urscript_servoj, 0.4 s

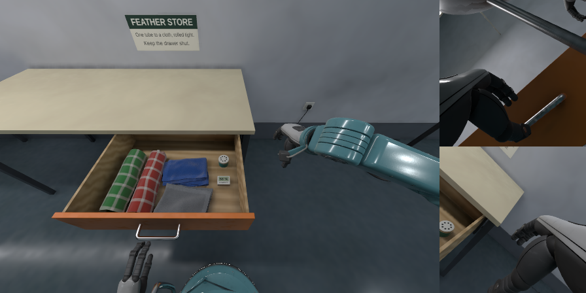R joints 66 53 -58 136 34 -91 68, 492 -199 902, 14 0 -99, 99 0 14, 89, tips 15 -5 124, 21 99 126, 4 98 126. L joints -35 31 -36 99 -137 -76 144, 234 221 718, 91 0 -40, -40 0 -91, 46, tips 15 -16 124, 21 -77 126, 4 -78 125. Torso joints 219. Base. Head 0 49. Camera 184 0 1269, 66 0 -75, 0 -100 0
servoj([1.1536, 0.9315, -1.0148, 2.3751, 0.5866, -1.5830, 1.1951]) # right
rq_move(19) # right
set_thumb([0.015, -0.005, 0.124]) # right
set_index([0.021, 0.099, 0.126]) # right
set_middle([0.004, 0.098, 0.126]) # right
servoj([-0.6144, 0.5497, -0.6287, 1.7212, -2.3962, -1.3244, 2.5124]) # left
rq_move(132) # left
set_thumb([0.015, -0.016, 0.124]) # left
set_index([0.021, -0.077, 0.126]) # left
set_middle([0.004, -0.078, 0.125]) # left
set_torso([0.219])
set_base([0.000, 0.000, 0.0000])
set_head([0.0022, 0.8512])

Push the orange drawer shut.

set_index([0.021, 0.098, 0.126]) # right
servoj([-0.5990, 0.5425, -0.6330, 1.6955, -2.3940, -1.3257, 2.5218]) # left
rq_move(131) # left
set_middle([0.004, -0.077, 0.125]) # left
set_base([0.000, 0.000, 0.0001])
